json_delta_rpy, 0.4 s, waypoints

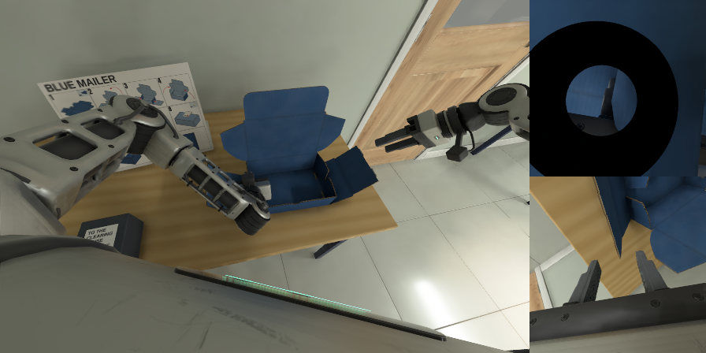R 532 -252 163, 13 60 -79, -29 79 55, 50. L 412 134 61, 81 31 -49, -36 93 -1, 2. Base. Head 12 56. Camera 108 15 535, 55 12 -83, 21 -98 0

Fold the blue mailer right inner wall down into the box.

{"right": {"position": {"x": 9.3, "y": -4.4, "z": -79.6}, "rotation": {"roll": 11.3, "pitch": 0.6, "yaw": -2.9}}, "left": {"position": {"x": -3.2, "y": -1.7, "z": -10.7}, "rotation": {"roll": 0.2, "pitch": 1.0, "yaw": -0.8}, "grip": 0.00}}
